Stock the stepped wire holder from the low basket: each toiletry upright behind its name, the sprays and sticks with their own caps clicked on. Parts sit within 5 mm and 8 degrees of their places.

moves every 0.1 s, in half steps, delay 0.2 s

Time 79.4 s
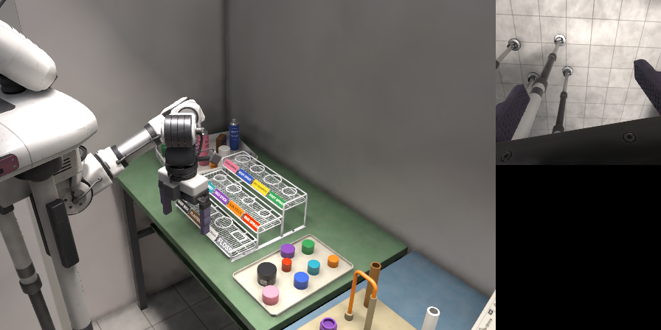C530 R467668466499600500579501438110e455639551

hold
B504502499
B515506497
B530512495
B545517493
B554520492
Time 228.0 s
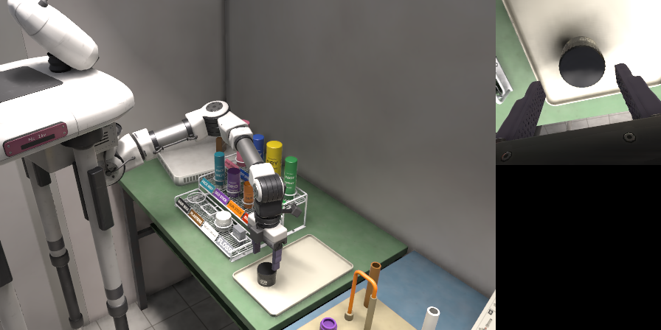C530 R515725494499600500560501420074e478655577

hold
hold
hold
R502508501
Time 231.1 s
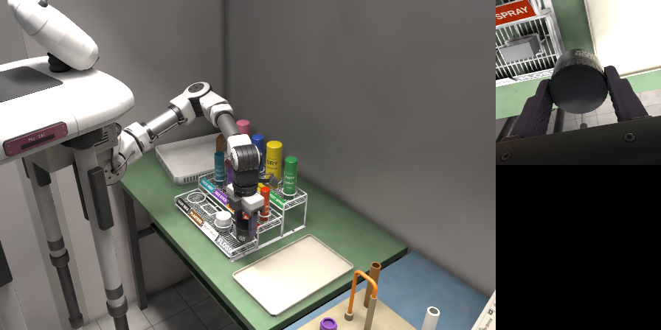C530 R497710518501600500559499420053e459645602

R421502590
R423504591
R428504594
R436504599
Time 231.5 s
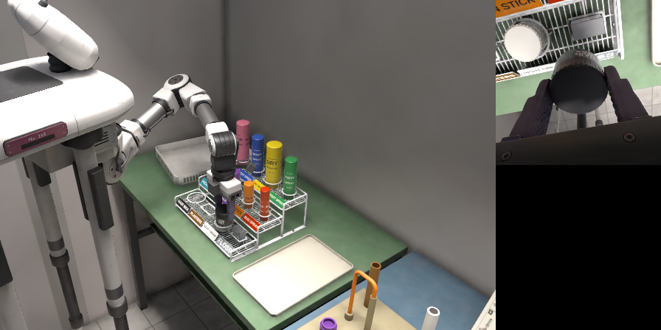C530 R481710536501600500559499420053e440646618

R445502605
R452502607
R458502610502500501500e363520531
R459504608e365524520
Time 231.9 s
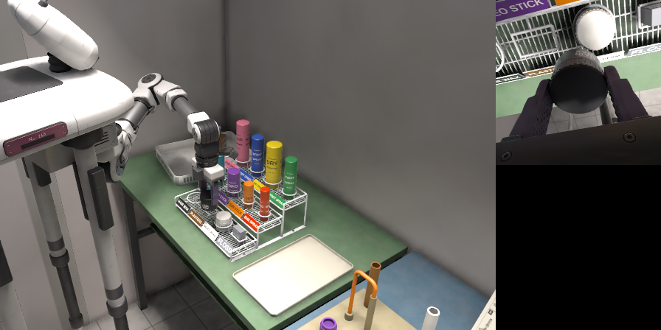C530 R470711557500600499559499420053e414651629

R455508606e369532510
R457528596e383540503
R461544582
R476552551
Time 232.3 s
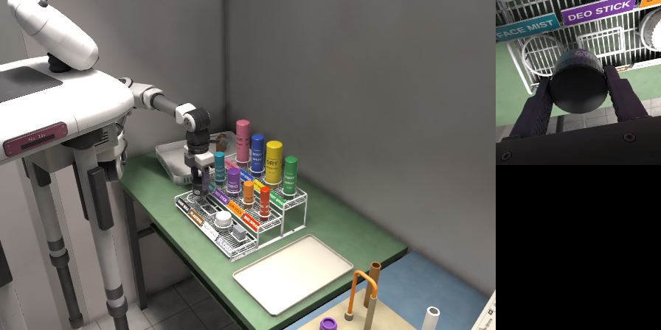C530 R461713578500600500559499419053e388657632

R491546523
R500528504
hold
R500500500
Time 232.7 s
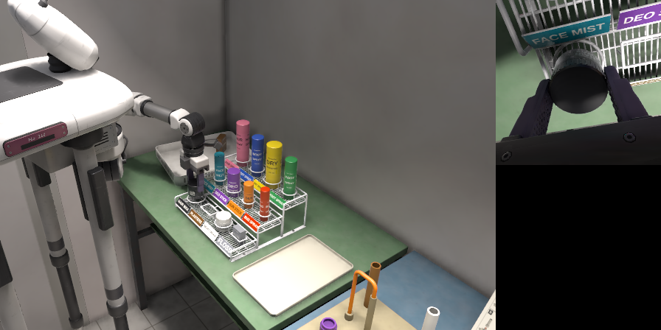C530 R458722585500600500559500419053e380663631

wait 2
R501504498
R499512497
R499526497
R500536500
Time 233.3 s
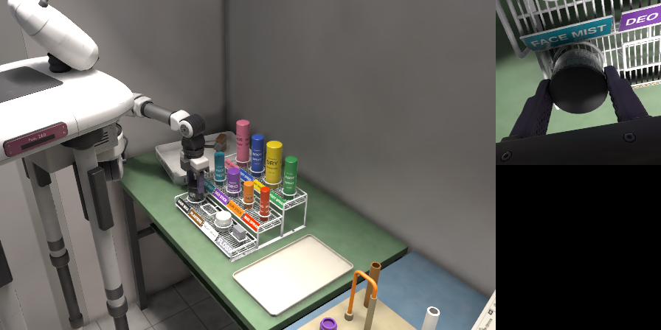C530 R458723585500600500559500419053e380663632

R502536501
R500526500
R500514500
hold
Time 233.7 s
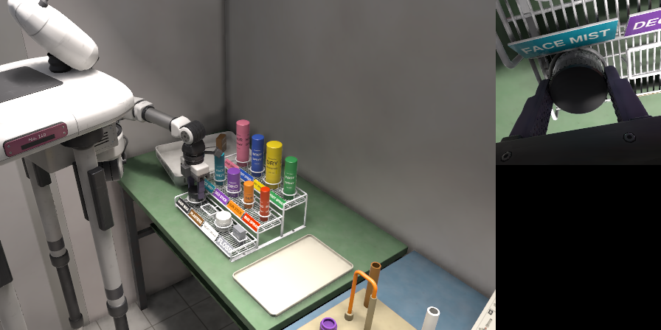C530 R458730584500600500559500419053e381666632

hold
R500500500500500500513
hold
hold
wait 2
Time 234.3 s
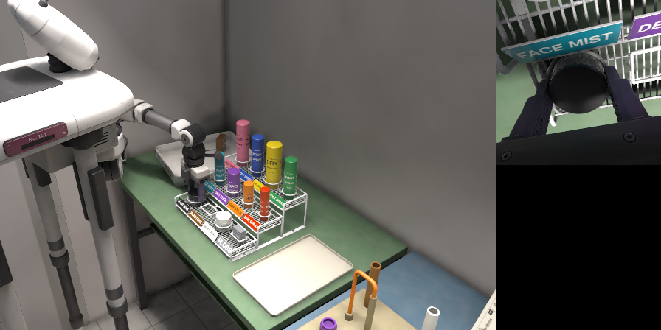C530 R458731584500600500559500419053e380667632

hold
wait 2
R500482500
R500462500
R497434505500496500500
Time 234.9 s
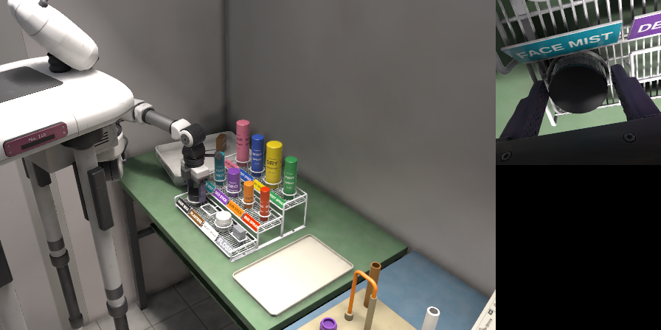C530 R458731584500600500559500419066e380666632

R495418516500492500500
R488422542500482500500
R485440566500470500506
R489466578500462500500
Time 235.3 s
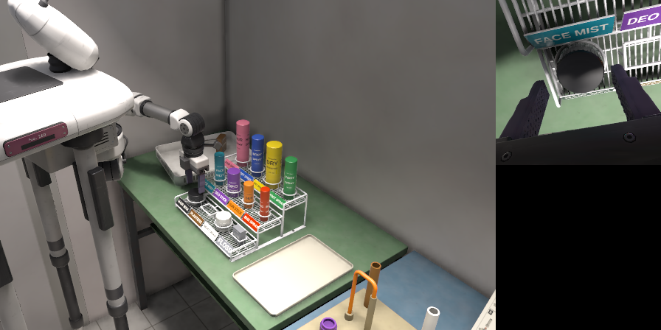C530 R458717587500600500562500422066e376659630

R496486578500460500500
R504498573500460500500
R506500570500460500500
R508500566500460500500
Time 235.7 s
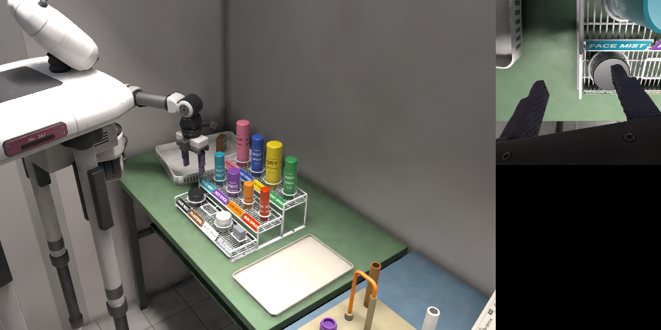C530 R456711602500600500580500440072e368658628

R509500562500460500500
R511500558500460500500
R511500558500460500500
R514500558502460501500
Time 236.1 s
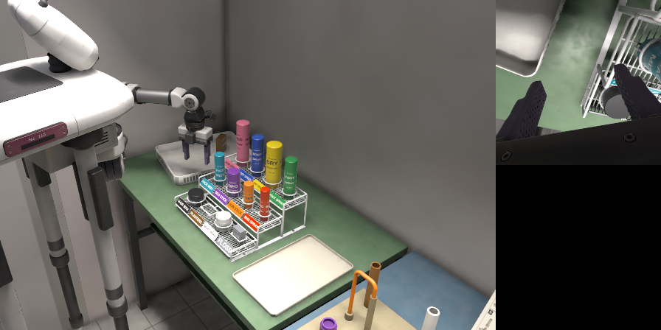C530 R458711614500600499593500464072e367657627

R515500556503460499500
R513500555501460498500
R511502554500460500500
R513502555500460500500
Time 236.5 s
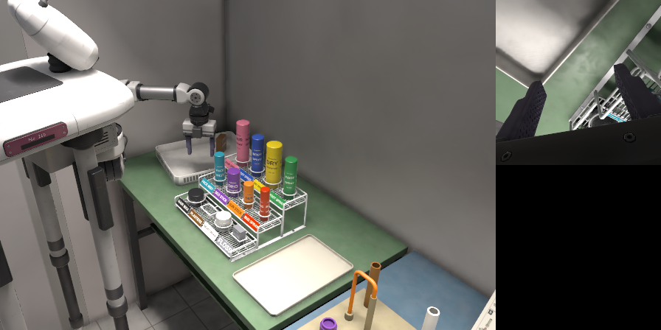C530 R460711626500600500600500491072e369656627

R514502553500460500500
R514500553501460498500
R516500554501460498500
R516500554501460498500
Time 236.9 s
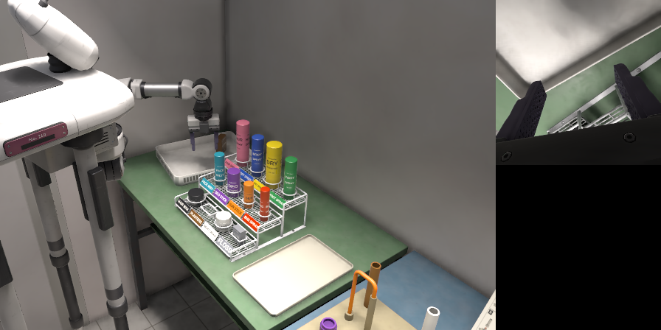C530 R463712637500600499598500519072e372655628

R515502556500460500500
R515502556500460500500
R516500557500460500500
R515502559500460500500
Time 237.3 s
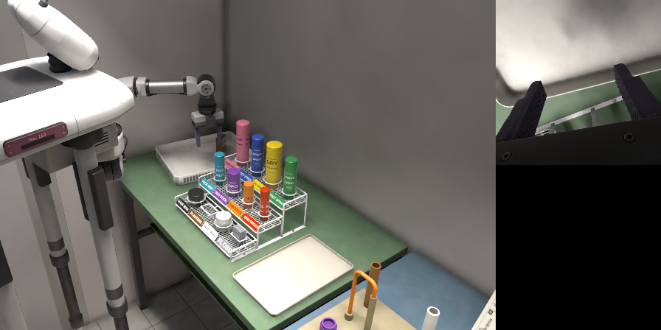C530 R466712648500600500589500546072e377655629

R516502562501460498500
R516502562501460498500
R517500564500460500500
R516500569500460500500
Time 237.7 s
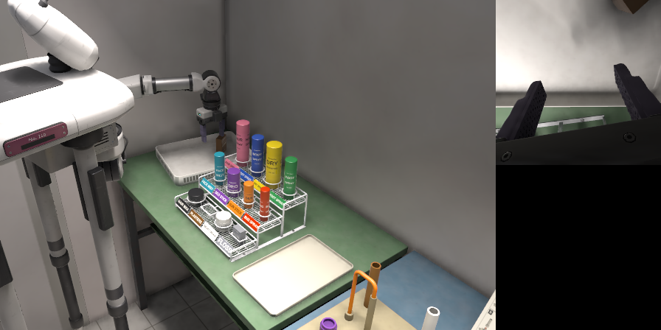C530 R469712660500600500573500569072e383655631

R518502573501460498500
R516512576501462498500
R515522575500466500500
R511534554500476500500
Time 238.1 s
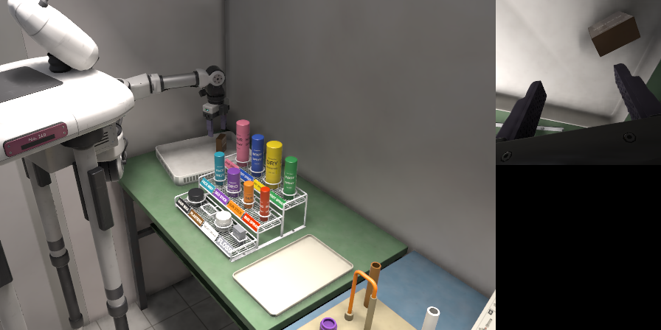C530 R472713673500600500551500586072e392656632

R507538530503488499500
R503526511503496499500
hold
hold
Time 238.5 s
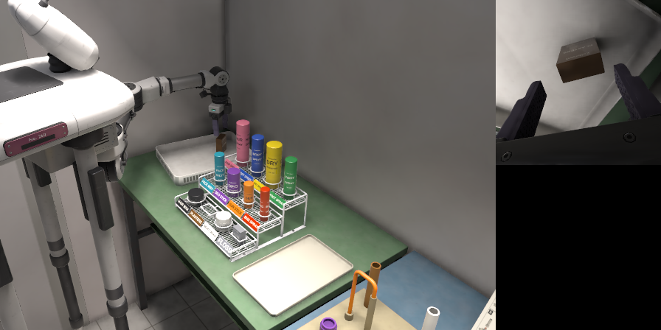C530 R474720683500600500538500593072e398660633

hold
R501508498500496500500
R504520498500492500500
R504536498500492500500
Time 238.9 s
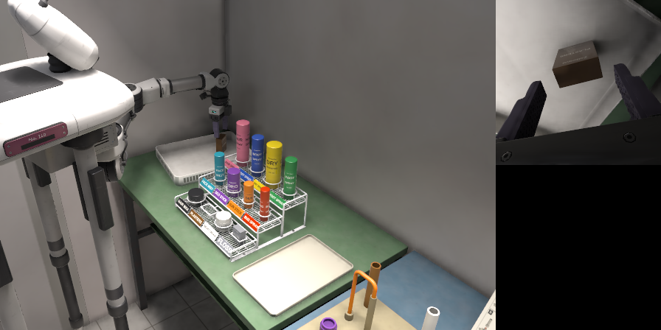C530 R474720683500600500537500593072e398660633

R503546499
R500540500
R499528502
R499514502
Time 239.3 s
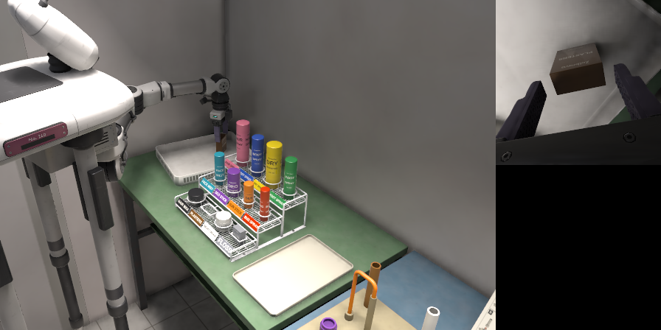C530 R475727682500600500533500594072e398664633

hold
hold
R501500498500500500476
hold
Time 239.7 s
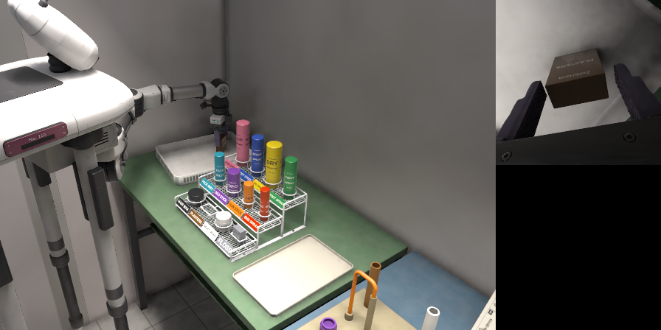C530 R474730683500600500534500594072e398665633

R500500500
hold
hold
hold
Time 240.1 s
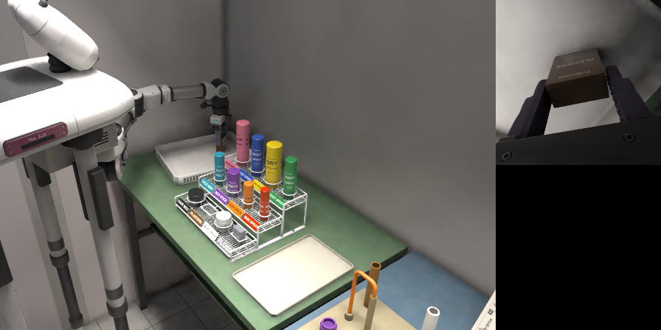C530 R475730683500600500534500594051e398665633

hold
R500500500500500500496
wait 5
R499482494500502500500
R495464485500504500500
R486450458500514500500
R477452431499526502500
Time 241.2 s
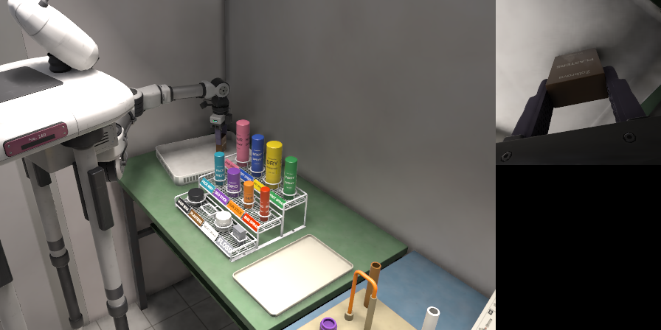C530 R474727682500600500535500594050e397663633

R471458414500534500500
R471468409499538502500
R472474412499540502500
R474476416499542502500
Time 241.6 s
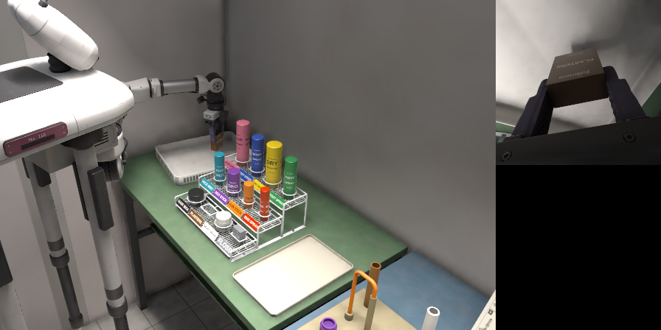C530 R469718667500600501553499585050e384657631

R477478420497542501500
R479478424497542501500
R480478426499542502500
R480480429500540500500
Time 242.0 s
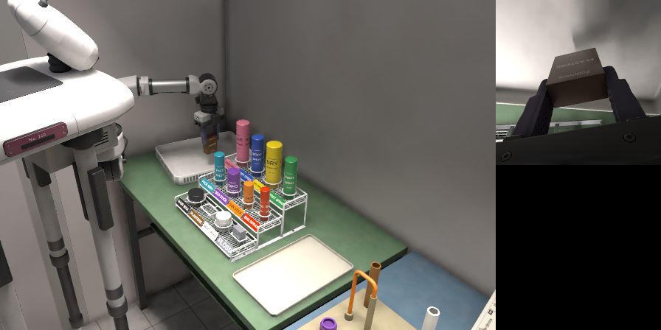C530 R465713651500600500575500566050e376654629

R482480430500540500500
R484480431499540502500
R484480431499542502500
R486480432499542502500
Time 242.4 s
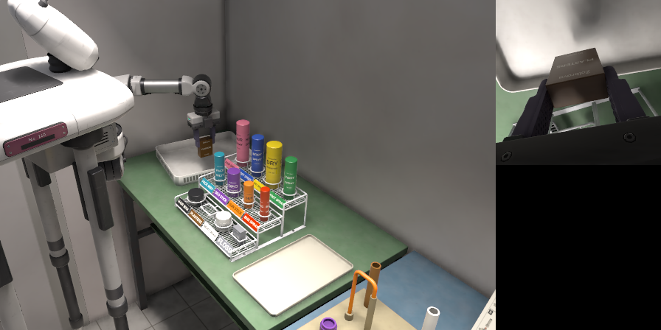C530 R461709637500600500590500543050e370652627

R484482434500540500500
R487482433500540500500
R487482433500540500500
R489484434499540502500
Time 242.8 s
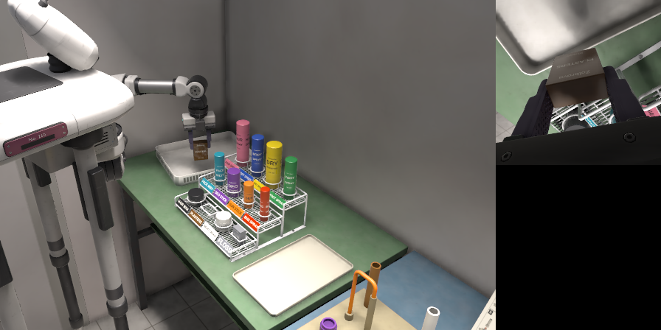C530 R458705623500600501599499516050e367651625

R489490434499540502500
R490498433499540502500
R491502431497540501500
R494500430498540499500
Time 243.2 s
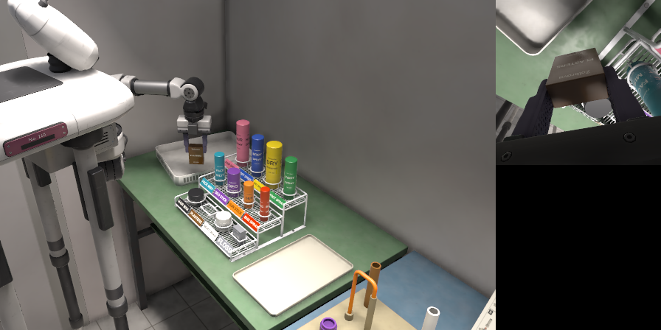C530 R456703610500600501599500487050e366651625

R497500430500540500500
R501500426500540500500
R510502426499540502500
R520502426499540502500
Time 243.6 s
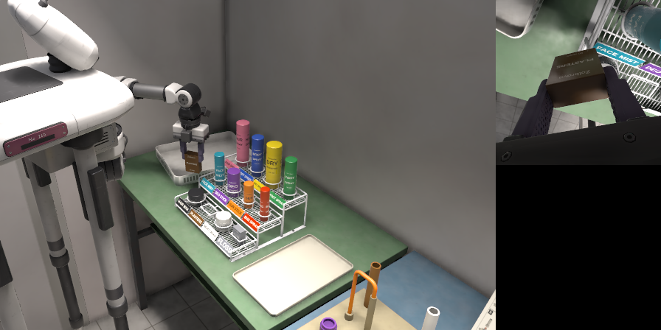C530 R455703596500600500592500461050e370652627

R528502425500540500500
R534504422500542500500
R539516418498540499500
R541530419498538499500
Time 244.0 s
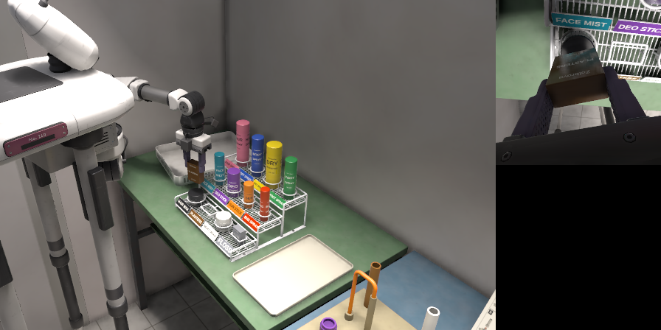C530 R460703581500600501577500436050e384651630

R545548439500530500500
R544560464500522500500
R531560484498512499500
R515548495
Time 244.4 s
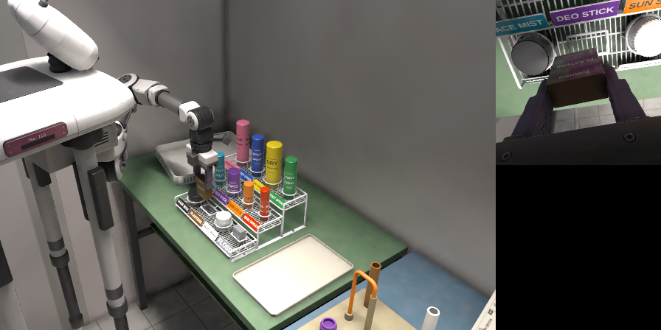C530 R469712568499600500561501421050e403652631

R503526499
R500510500
hold
hold
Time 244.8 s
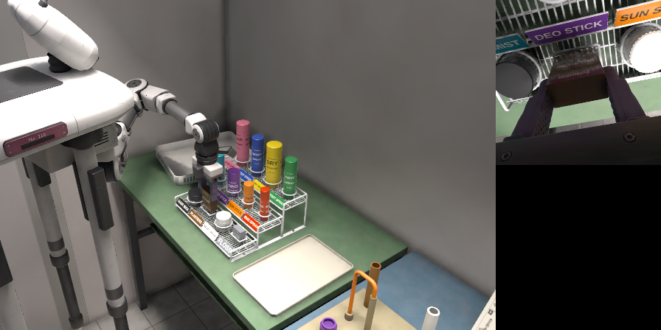C530 R470718567500600500560500420050e406656631

hold
R498502499502502501500
R498506499
R498522499
R498536499
R498536499
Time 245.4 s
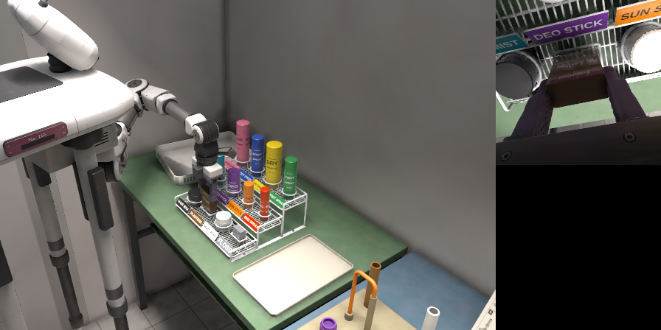C530 R470719567500600500559500419050e406656632

R500526500
R500514500
R500506500
hold
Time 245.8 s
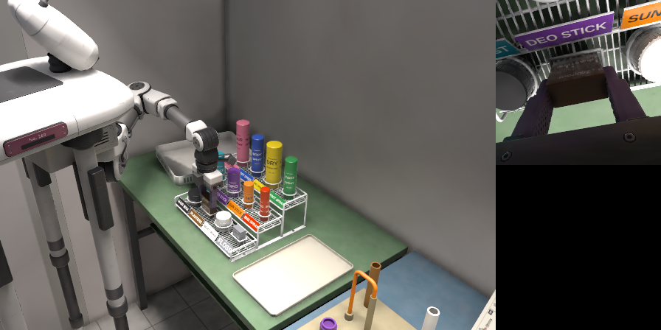C530 R470726567500600500559500419050e407659632

hold
R500500500
hold
hold
hold
R500500500500500500513
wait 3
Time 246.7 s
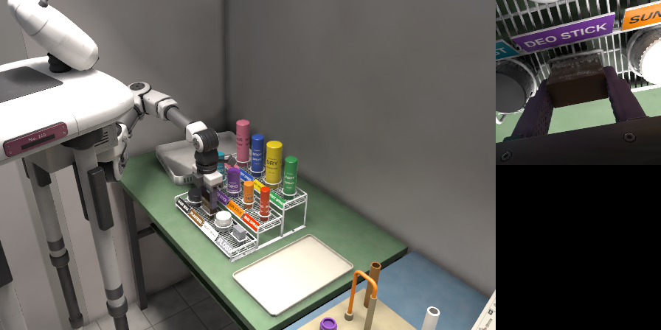C530 R470726567500600500559500419050e407659632

hold
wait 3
R500486500
R500468500
R498440499
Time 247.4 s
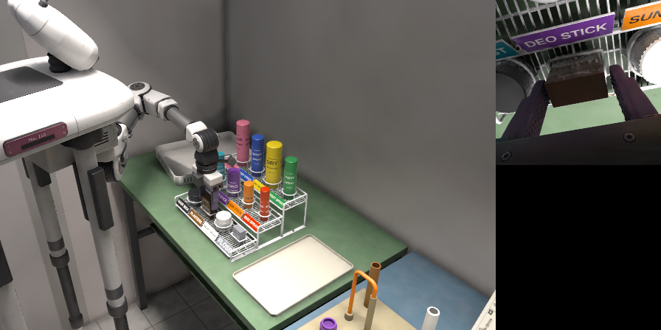C530 R470726567500600500559500419063e407659632

R498420496
R495404492
R491400488500500500517
R486402482
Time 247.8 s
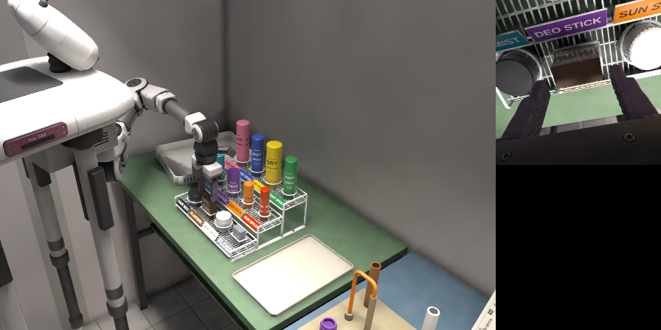C530 R470713566500600500559500419063e405652631

R483410478
R486430482
R490452486
R495476492
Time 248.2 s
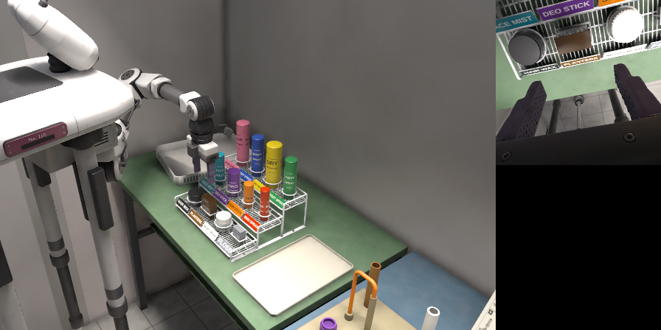C530 R467694563500600500559500419080e405644628

hold
R500500500
hold
hold
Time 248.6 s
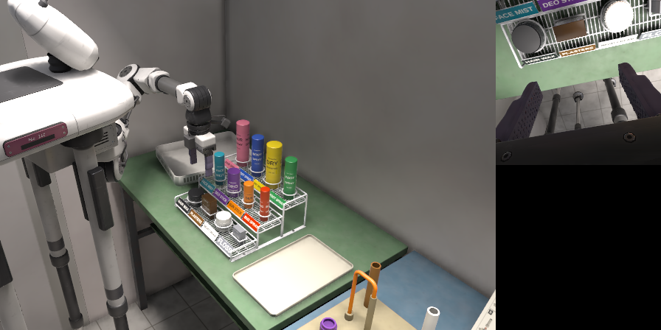C530 R466689562500600500559500419080e405642628

hold
hold
hold
hold
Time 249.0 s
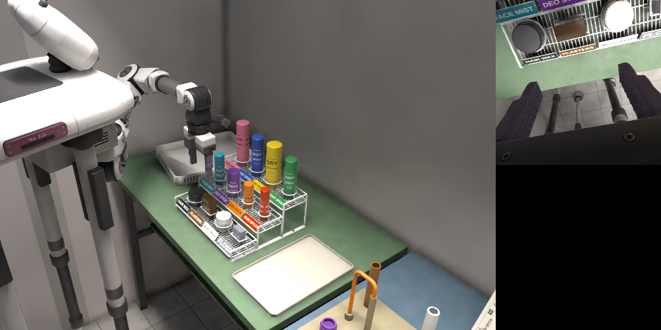C530 R466689562500600500559500419080e405642628

hold
hold
hold
hold
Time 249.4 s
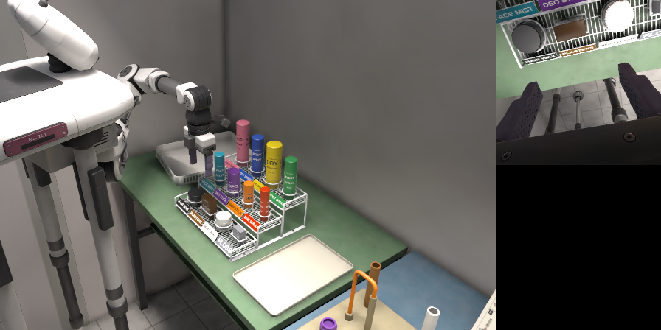C530 R466689562500600500559500419080e405642628

done
